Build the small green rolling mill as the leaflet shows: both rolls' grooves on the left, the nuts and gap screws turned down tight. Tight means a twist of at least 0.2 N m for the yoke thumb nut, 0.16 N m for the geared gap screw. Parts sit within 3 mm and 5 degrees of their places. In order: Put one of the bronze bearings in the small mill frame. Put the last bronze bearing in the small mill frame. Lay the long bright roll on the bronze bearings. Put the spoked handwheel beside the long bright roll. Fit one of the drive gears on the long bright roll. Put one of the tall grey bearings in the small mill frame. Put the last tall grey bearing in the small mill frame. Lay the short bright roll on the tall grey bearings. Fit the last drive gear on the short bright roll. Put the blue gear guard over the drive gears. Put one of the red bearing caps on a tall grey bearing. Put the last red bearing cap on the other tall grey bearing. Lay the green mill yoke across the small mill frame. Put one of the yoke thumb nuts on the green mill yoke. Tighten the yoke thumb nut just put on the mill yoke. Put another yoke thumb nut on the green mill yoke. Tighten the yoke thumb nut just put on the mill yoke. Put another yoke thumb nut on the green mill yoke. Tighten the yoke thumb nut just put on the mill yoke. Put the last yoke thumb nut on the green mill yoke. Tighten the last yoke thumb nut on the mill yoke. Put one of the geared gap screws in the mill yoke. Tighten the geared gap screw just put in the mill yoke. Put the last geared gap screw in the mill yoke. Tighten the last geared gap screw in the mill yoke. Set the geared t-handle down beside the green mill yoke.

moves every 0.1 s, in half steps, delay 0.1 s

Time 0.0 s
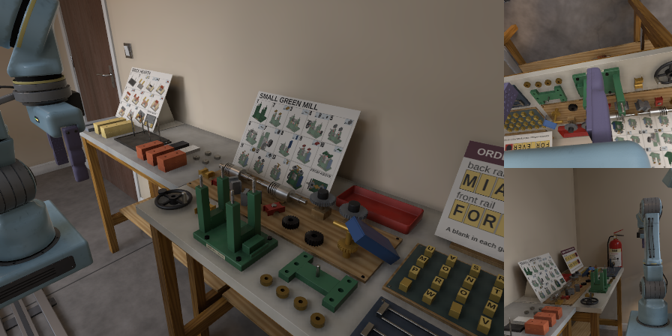C526 R426555363499600500429499571072e361493412

hold
R500504500
R500514500e500514500
R500528500e500530500
R500540500e500540500
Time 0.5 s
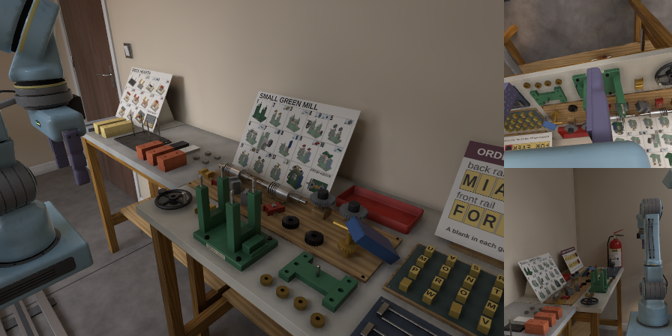C526 R426559363499600500429499571072e361496412

R500548500e500542500
R500550500e502542499
R500544500e500540500
R500540500e500540500
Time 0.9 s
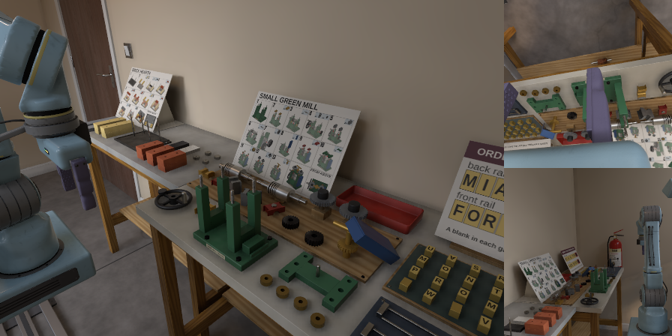C526 R426569363499600500429499571072e361505412

R500540500e500540500
R500540500e500540500
R500538500e500540500
R500538500e500540500
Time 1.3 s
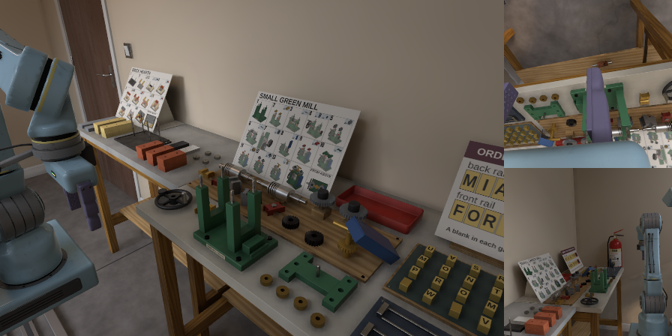C526 R426578364499600500429499571072e361514412

R500538500e500540500
R500540500e500540500
R500540500e500540500
R500536500e500540500
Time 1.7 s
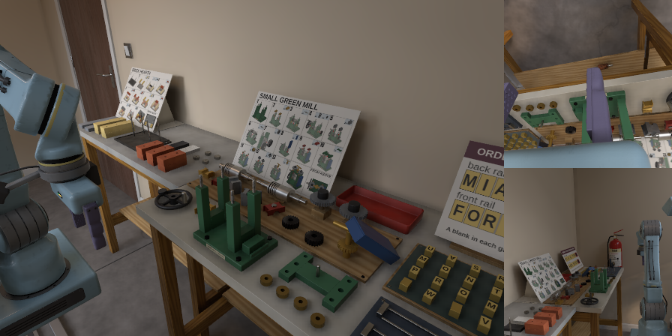C526 R426587364499600500429499571072e361523412

R500526500e498540501
R500512500e498524501
hold
hold
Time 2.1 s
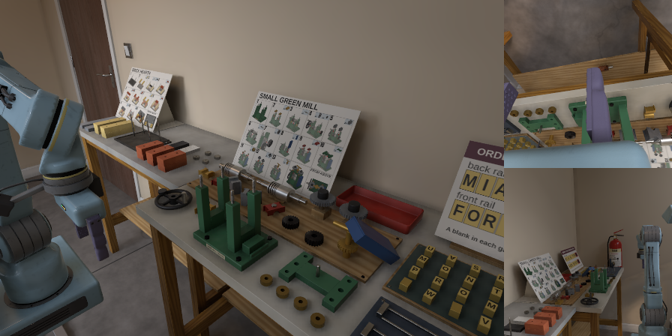C526 R426590363499600500429499571072e361528412

hold
hold
R512510524506526495473
R525520547512554490500
R529522559515564490500
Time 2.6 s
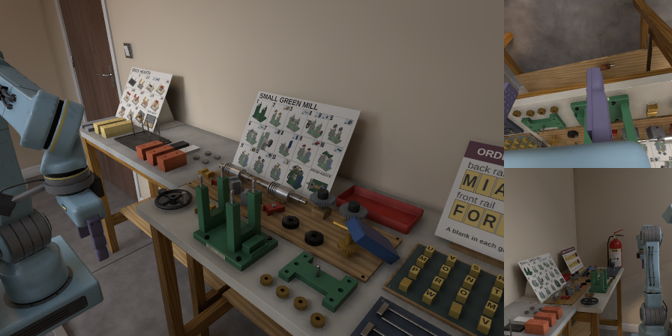C526 R428592367502600503440499580068e360528413

R527522556517562492500
R529520556518562493500
R529520556519562495500
R528522557523564497500
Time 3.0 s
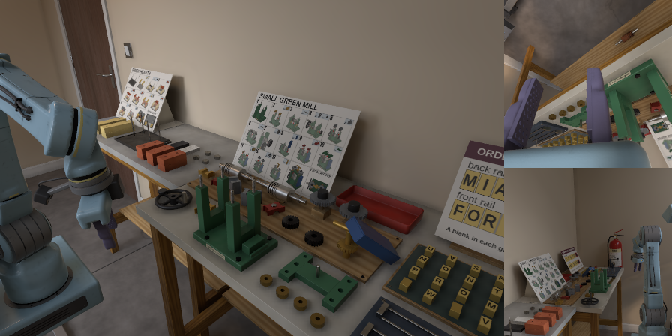C526 R434596379511599512483490598045e359528415

R527520556524562498500
R529520556524562498500
R529520556526560500500
R528520554527558502500
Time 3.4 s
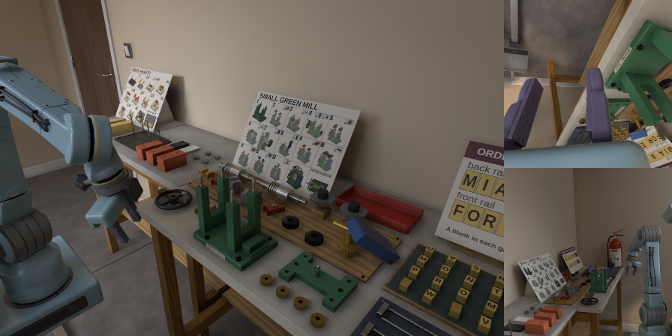C526 R440601392521595522529473592045e359528416

R528520554529558505500
R527520556531558506500
R528520554531558506500
R529518556533556507500
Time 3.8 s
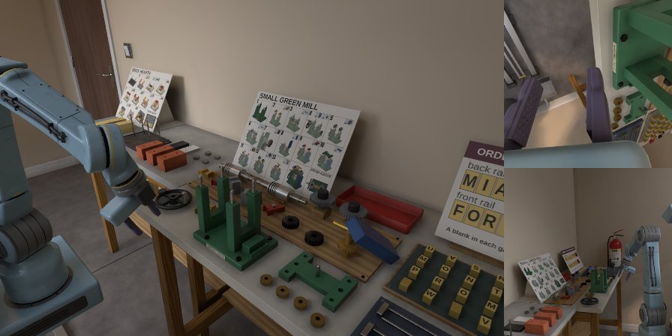C526 R446606404529590531566457562045e361528416

R528518554535554508500
R528520554536554510500
R528520554536552512500
R527520556538552513500
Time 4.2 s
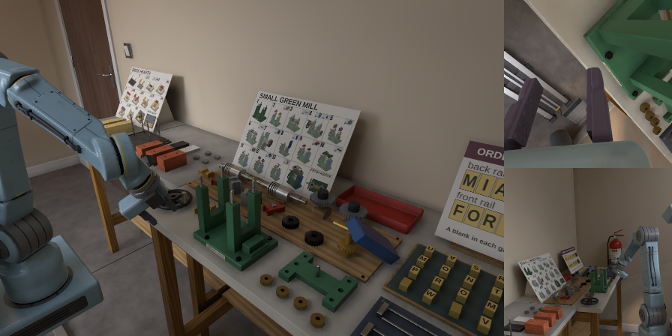C526 R453610416538584539586452517045e364528417

R528518554540550514500
R528518554541548516500
R528518554541546516500
R525518554542546517500
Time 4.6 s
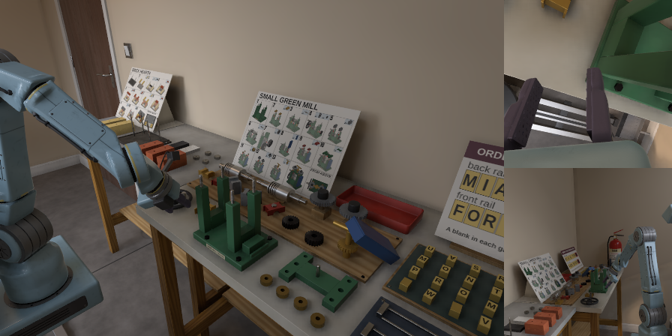C526 R459614429546575547589465470045e370529417

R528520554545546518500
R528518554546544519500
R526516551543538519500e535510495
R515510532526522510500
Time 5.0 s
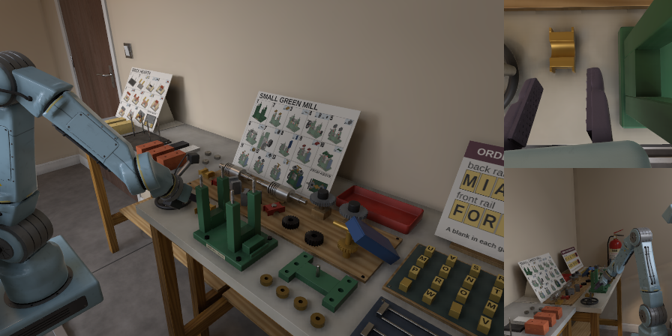C526 R465618441553566554575494434045e377531417

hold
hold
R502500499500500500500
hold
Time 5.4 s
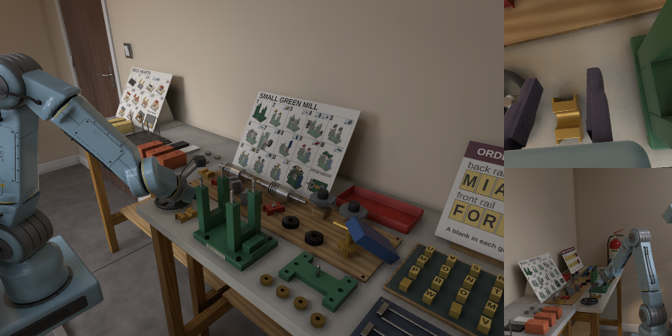C526 R466619443555563555570501429045e378531417

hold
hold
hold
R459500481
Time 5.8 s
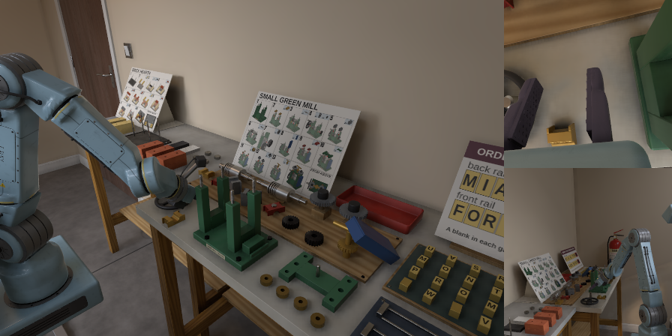C526 R467619443555563555570501429045e378531417

R418502461
R398500453
R409504457501500502500
R443504474
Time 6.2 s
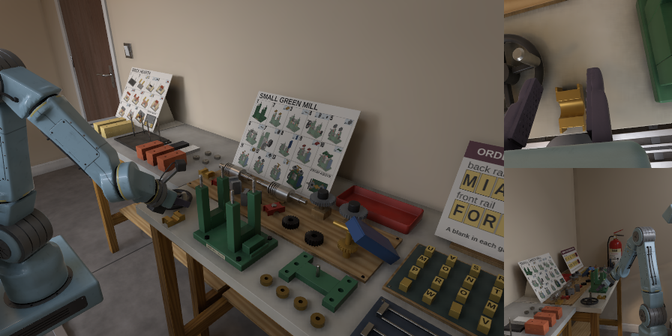C526 R450619435555563555570501429045e364528418

R480502491
hold
R500500500
R501504502
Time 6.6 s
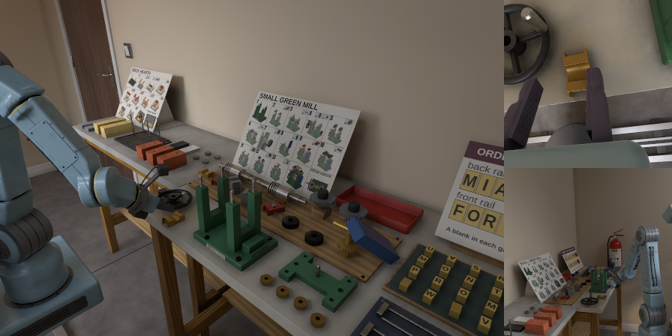C526 R445620433554563555570502429045e362528418

R500522500
R499538498
R500544500500502500500
R498540501
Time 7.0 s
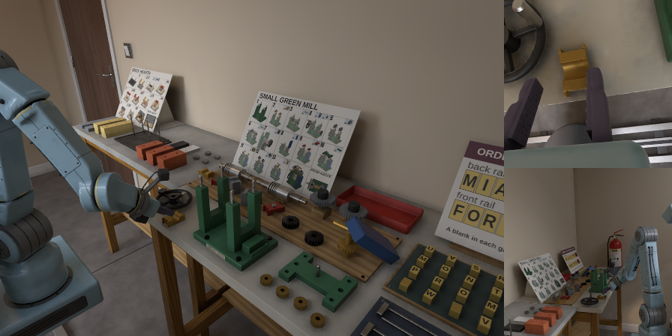C526 R445625433554563555570502429045e368529416

R497532503
R497526503
R497514503
hold
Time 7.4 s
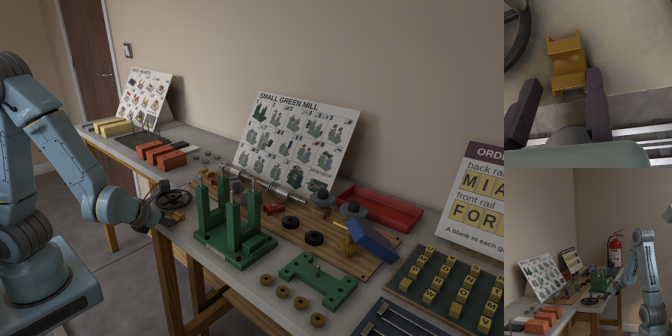C526 R444632434555563555570502428045e373530415

hold
R500500500498500501460
R500500500498500501460
R500500500500500500460
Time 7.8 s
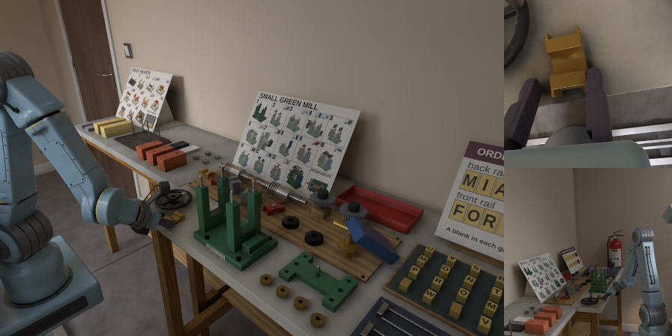C526 R444632434555564554570502428040e373530415

R500500500502500499465
hold
hold
hold
